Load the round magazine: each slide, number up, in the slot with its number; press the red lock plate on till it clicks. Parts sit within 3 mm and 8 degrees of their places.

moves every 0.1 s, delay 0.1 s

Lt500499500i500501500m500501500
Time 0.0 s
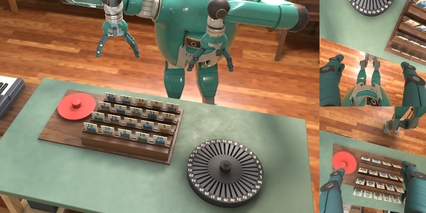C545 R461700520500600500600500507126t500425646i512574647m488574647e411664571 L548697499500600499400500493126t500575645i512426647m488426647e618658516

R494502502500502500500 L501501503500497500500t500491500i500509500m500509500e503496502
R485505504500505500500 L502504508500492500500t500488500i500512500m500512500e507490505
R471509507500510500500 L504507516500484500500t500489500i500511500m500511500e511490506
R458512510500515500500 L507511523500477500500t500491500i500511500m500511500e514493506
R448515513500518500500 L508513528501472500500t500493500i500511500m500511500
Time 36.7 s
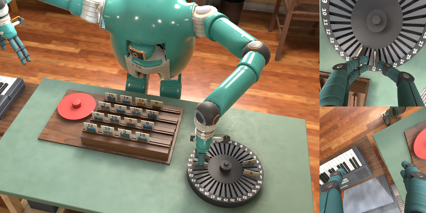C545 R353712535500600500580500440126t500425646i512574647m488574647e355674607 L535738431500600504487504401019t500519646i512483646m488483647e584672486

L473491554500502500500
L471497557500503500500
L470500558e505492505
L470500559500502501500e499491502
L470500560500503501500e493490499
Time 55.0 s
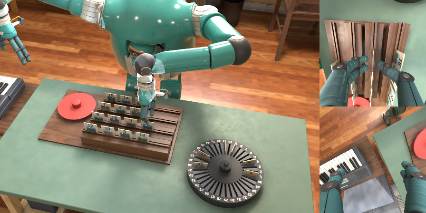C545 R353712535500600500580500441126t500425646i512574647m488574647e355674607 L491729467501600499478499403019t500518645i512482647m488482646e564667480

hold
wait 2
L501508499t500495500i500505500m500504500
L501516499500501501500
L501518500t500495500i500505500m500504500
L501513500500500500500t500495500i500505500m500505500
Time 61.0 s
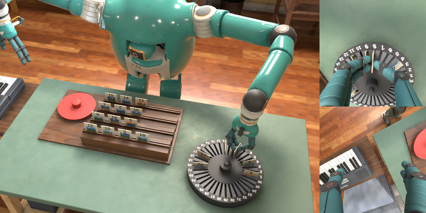C545 R353712536500600500580500441126t500425646i512574647m488574647e355674607 L571742443495600504581506441007t500512645i512487647m488488646e608672506

Lm500492500
Lm500497500
L500498500i500498500m500500501
L499489500m500501500
L495478500500502500500
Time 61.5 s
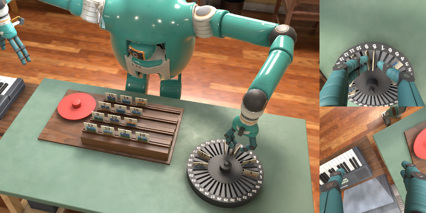C545 R353712536500600500580500441126t500425646i512574647m488574647e355674607 L571741443495600504581506441020t500519645i512482647m488481647e608672506

L478470501499509500500
L458469503499516500500
L444475504499522499500
L437483505499525499500i500501500e472494475
L434489505499526499500e468494474
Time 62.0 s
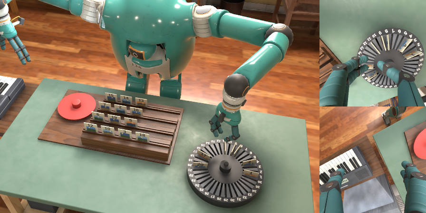C545 R353712536500600500580500440126t500425646i512574647m488574647e355674607 L553727444497600503563504422020t500519645i512482647m488482646e603669501

L434493506499526499500e463495473
L433496505499526500500
L434499505499526500500
L433499505498526500500
L434500506498526500500
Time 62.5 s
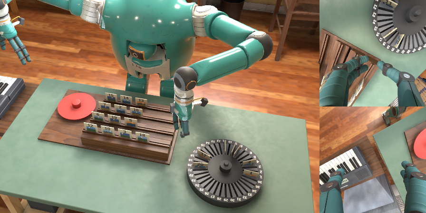C545 R353712535500600501580500441126t500425646i512574647m488574647e355674607 L513724447500600501514501401019t500519645i512483646m488482646e577667484

L437500506499525501500
L443500505499523501500
L458502503499517501500e465501493
L475503502499510501500e479499497
L489503501
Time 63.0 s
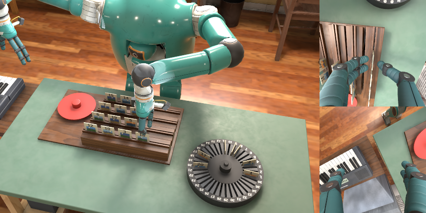C545 R353712536500600501580500441126t500425646i512574647m488574647e355675607 L488725449500600500478500402019t500519645i512483646m488482646e556668479

hold
hold
hold
hold
L500508500t500496500i500505500m500504500
L501516500
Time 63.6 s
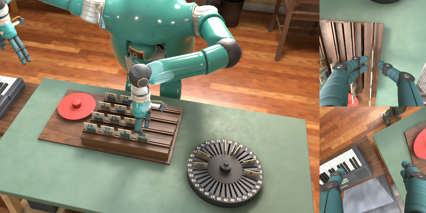C545 R353712536500600500580500441126t500425646i512574647m488574647e355674607 L487725449499600499477499403019t500519645i512483646m488482646e556668479

L501517501t500496500i500505500m500504500
L500513501t500496500i500505500m500504500
L500508500t500496500i500505500m500504500
Lt500496500i500505500m500504500
Lt500496500i500505500m500505500
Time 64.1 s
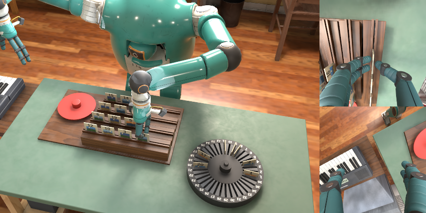C545 R353712536500600500580500441126t500425646i512574647m488574647e355674607 L487732449499600499478499403008t500513645i512490647m488488646e556672478

L500498500t500496500i500505500m500505500
L500492500t500496500m500505500
L502486499500501500500t500499500i500502499m500502500
L512486496500502501500t500488494i500511495m500508496
L525490493501503502500t500476485i500520489m500517490
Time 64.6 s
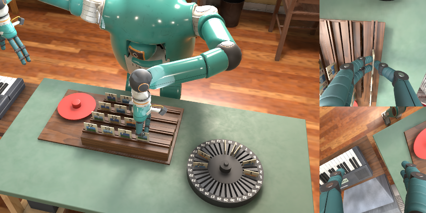C545 R353712536500600500580500440126t500425646i512574647m488574647e355674607 L487729449499600499477499403000t500510646i512493648m488492647e556670478

L542495488503505504500t500468478i500526484m500524485
L555498484504507506500t500470479i500525485m500523486
L562500482505508506500t500470480m500523487
L563501482505508506500t500471481i500525485
L562501482505508506500
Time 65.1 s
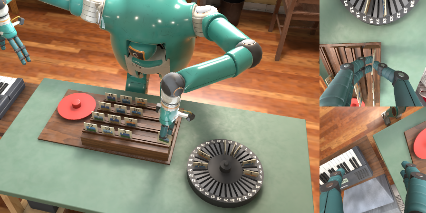C545 R353712535500600500580500441126t500425646i512574647m488574647e355674607 L510726442491600505467502406000t500507644i512495646m488494646e576672483

L560501483505508505500e527502514
L550503486504507504500e517501509
L538506489503505503500e511504506
L522510494502503501500e505509501
L509507497e502505500
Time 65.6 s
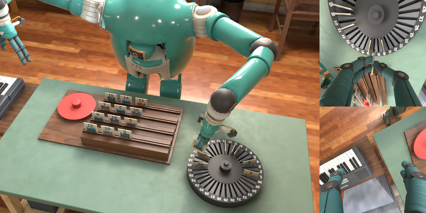C545 R353712536500600501580500441126t500425646i512574647m488574647e355674607 L539728435483597515455506411000t500508644i512495646m488494646e589675489

L502506499e500501500
L500501500500500500500
hold
hold
hold
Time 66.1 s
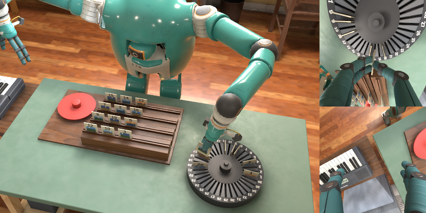C545 R353712536500600500580500440126t500425646i512574647m488574647e355674607 L541730434483597516454506412000t500508644i512495646m488494646e589676489

hold
hold
L501510500500498500500
L502519499501496500500
L502519499
L501513499500499500500
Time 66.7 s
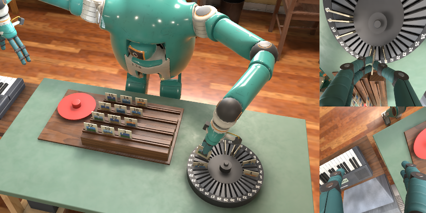C545 R353712536500600500580500441126t500425646i512574647m488574647e355674607 L541735434483597516457507410000t500508644i512495646m488494646e590678489

L501509500499500499500
L501507500499500497500
L499506500497500493500
L495507502495500490500
L493507503493500488500
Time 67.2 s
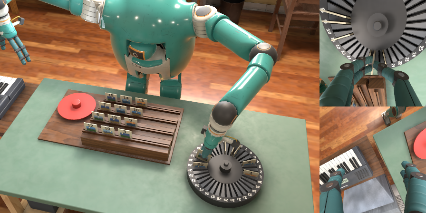C545 R353712536500600500580500440126t500425646i512574647m488574647e355674607 L541739434490599513458507410000t500507644i512495646m488494646e589679488

L494506503494500488500
L496503502496500493500
hold
hold
Lt500478487i500520489m500518491
